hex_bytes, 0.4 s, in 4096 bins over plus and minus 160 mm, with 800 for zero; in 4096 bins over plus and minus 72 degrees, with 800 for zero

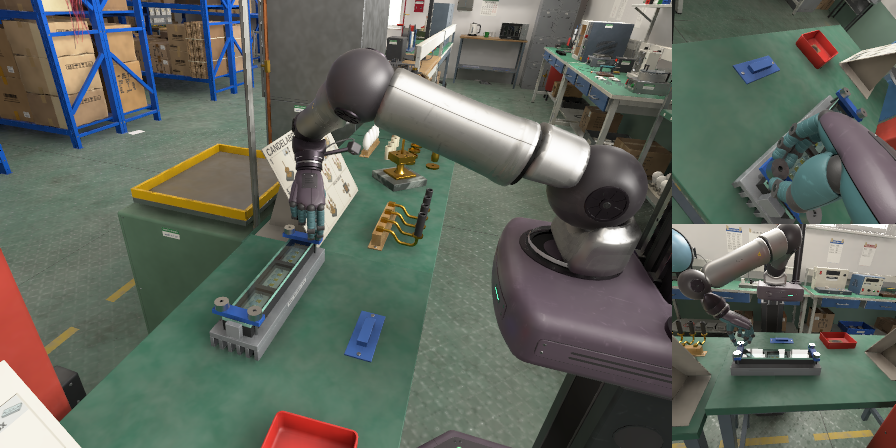R -27 463 782, 1 100 1, 4 1 -100, 17, tips 14 31 124, 24 63 125, 6 62 124, -10 43 56, -22 41 51. Base. Camera 1376, 2 49 87, 100 -4 0

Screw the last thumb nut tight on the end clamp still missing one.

7FD8028007F57FCD31FAF800800800800800800800800800800800800800800800800800800
